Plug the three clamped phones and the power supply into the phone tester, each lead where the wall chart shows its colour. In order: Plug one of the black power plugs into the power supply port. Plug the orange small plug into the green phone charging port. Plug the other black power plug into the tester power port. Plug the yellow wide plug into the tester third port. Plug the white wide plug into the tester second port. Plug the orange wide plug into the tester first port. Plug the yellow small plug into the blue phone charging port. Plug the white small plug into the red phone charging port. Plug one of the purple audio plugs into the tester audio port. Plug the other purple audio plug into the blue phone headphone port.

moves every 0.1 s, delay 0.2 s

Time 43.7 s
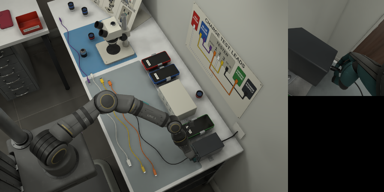C561 R558823349524597506536497407000t510533588i516549591m505538552e464746379

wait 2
R502500507500500500500
R502501509
R502502510
R503502509501500500500
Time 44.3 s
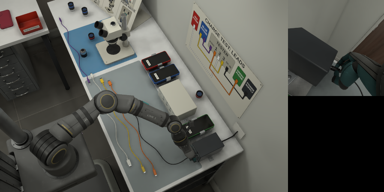C561 R557823350524597506536497407000t510534588i515549591m505538552e464746379

R504502509t510523482i507474477
R505501508500500500500
R506500507
R507499506
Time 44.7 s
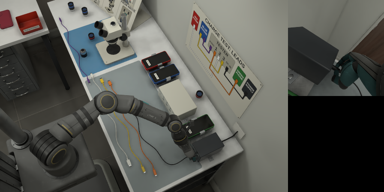C561 R557824351524597506535497406000t512534588i515550591m505538552e464747378

R507498507
R508498508
R508498508
R508499508
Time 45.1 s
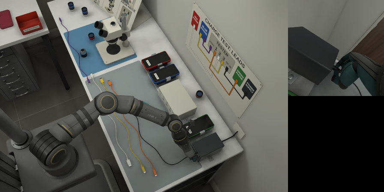C561 R558823351524597506534497406000t511534588i515550591m505538552e464747378

R505500507
R504500508
hold
R505500507
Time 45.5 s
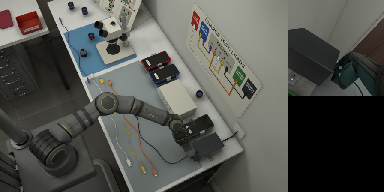C561 R559823351525597506534497406000t512534588i515550591m505538552e464748378

R505500506
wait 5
R503500504t504513492i503484491
R502500502t501500500i500499500
R501500502t500499500i500501500
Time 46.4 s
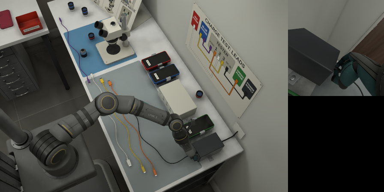C561 R559823351525597506534497406000t512534588i515550592m505538552e464747378

Rt501498500
R500501501500500500500t500498500i500500499
R500499500t500497500i500501499
R499495500i500501499
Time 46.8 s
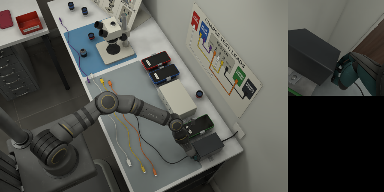C561 R559823352525597506535497406001t512532588i515553592m505538552e464747378

R497489499
R492480496
R486472492
R477464488500501500500t501498501m500499503
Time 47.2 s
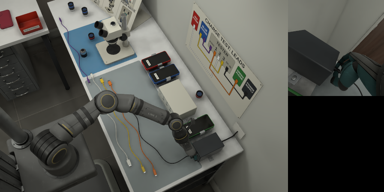C561 R558820351525597506535497406004t511529588i515554591m505538552e463745379

R468461485500504500500t502497502m500500505
R465468485500510499500t502497502m500500505
R466479487501517498500t502498501m500500505
R471490491501522497500m500500504
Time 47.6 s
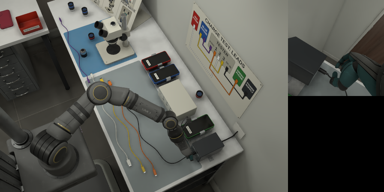C561 R549809347526596506531497405006t513527590i515554591m505538557e456733384

R474497494500524497500m500499504
R477500495500524497500t501499501
R478502496500524497500
R479502496500524497500e494515506
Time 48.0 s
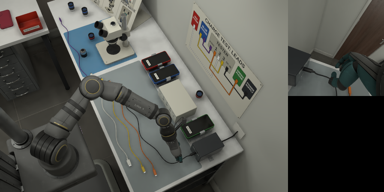C561 R540806345530595499507497400007t514526590i515554591m505536562e451734388

R479502496499525498500e495517505
R479502496499524498500e496515504
R479502496499524498500e499512502
R479502496499524497500e499507501
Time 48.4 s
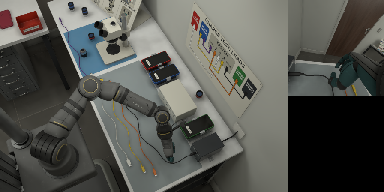C561 R533807344532594490479497402007t515525591i515554591m505536562e449739390

R479502497499524497500e502507500
R480502497499524497500
R480502496498524498500
R480502496498524498500
